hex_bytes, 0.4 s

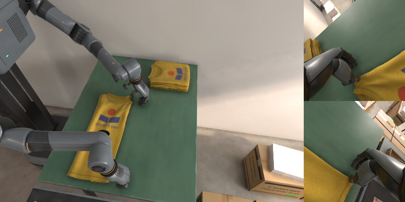R -139 829 264, -41 91 5, 90 41 -13, 27, tips 17 25 124, 25 68 125, 6 68 125, -14 68 121. L -71 829 670, -41 91 4, -90 -41 12, 27, tips 17 -25 123, 25 -68 125, 6 -68 125, -14 -68 121. Base. Camera 858, 1 78 63, 100 -2 0

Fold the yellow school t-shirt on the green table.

7FB82B6ED5F57FD801B6C8008008008008008008008008008008008007FD7D56ED9FA7EC805B6E800800800800800800800800800800800800800800800
